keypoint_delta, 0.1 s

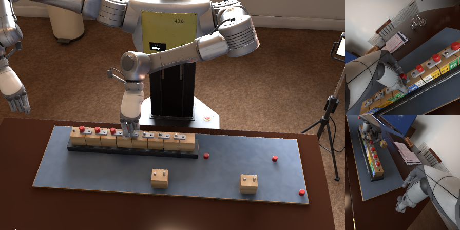R -486 935 920, 0 100 0, 59 0 -81, 16, tips 16 28 123, 17 74 124, 6 47 80, -11 43 71. L -141 1017 892, 0 100 -5, 7 5 100, 6, tips 17 -35 122, 19 -64 123, 7 -48 68, -12 -46 60. Base. Camera 1116, 0 72 69, 100 -1 0

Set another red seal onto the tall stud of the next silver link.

R500500500497500504503500496t500500500i500500499m500500500r500500500 L500509500499499495500499506t500496499i501505498m500501501r500500500 B500500500
